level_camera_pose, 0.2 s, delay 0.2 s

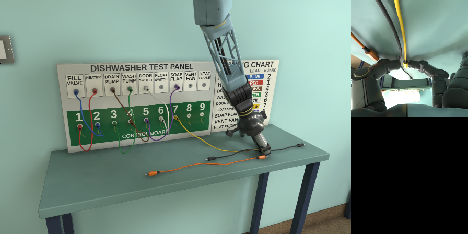R 363 443 885, 50 86 11, -12 -6 99, 15, tips 0 -32 155, 30 126 156, 0 6 160, -30 125 157. Camera 450, 1 34 94, 100 -3 0
R591611471550586511488494599015t500500500i500500500m500500500r500500500

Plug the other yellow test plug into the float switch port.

R591608472549586512488493599000t500520496i500492507m500478484r500493506
